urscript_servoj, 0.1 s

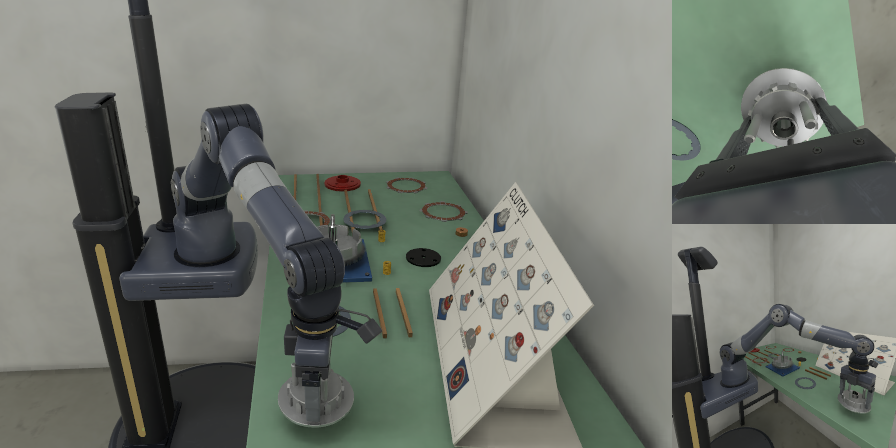R joints 65 59 44 0 77 -58, 325 -559 55, -1 0 -100, -12 -99 0, 88. Torso joints 469. Base. Camera 324 -1191 653, 5 90 -44, 100 -5 0
servoj([1.1267, 1.0382, 0.7605, -0.0043, 1.3486, -1.0056])
rq_move(50)
set_torso([0.469])
set_base([0.000, 0.000, 0.0000])

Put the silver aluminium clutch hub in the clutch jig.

servoj([1.0954, 0.9236, 0.8969, -0.0038, 1.3284, -0.9395])
rq_move(88)
